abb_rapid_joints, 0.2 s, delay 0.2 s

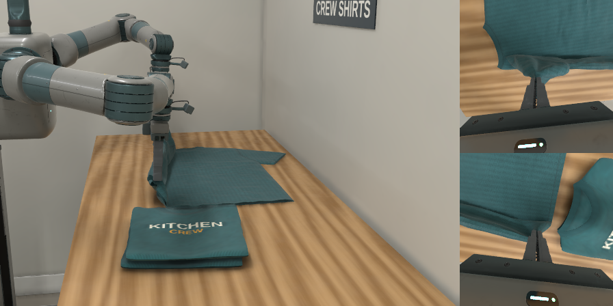R joints 87 52 -93 133 -92 88 -99, 433 -229 87, -6 0 -100, 0 -100 0, 3. L joints 110 51 -107 127 -77 82 -107, 461 243 166, -7 0 -100, 1 -100 0, 3. Torso joints 685. Base. Camera 369 -1788 564, 17 95 -26, 99 -17 0
T_ROB_R: MoveAbsJ [87.0,51.8,-92.5,133.1,-91.8,88.2,-99.0], vmax, fine, tool0;
T_ROB_R: g_MoveTo 3.0;
T_ROB_L: MoveAbsJ [110.1,51.2,-107.4,126.9,-76.9,82.5,-107.0], vmax, fine, tool0;
T_ROB_L: g_MoveTo 3.4;
Set_torso [684.5];
Set_base [0.0,0.0,0.0];

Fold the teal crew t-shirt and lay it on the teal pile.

T_ROB_R: MoveAbsJ [86.3,51.3,-92.9,131.4,-90.1,88.5,-100.2], vmax, fine, tool0;
T_ROB_R: g_MoveTo 0.0;
T_ROB_L: MoveAbsJ [108.5,53.1,-108.0,134.3,-74.8,82.2,-102.0], vmax, fine, tool0;
T_ROB_L: g_MoveTo 2.9;
Set_base [0.2,0.0,0.0];
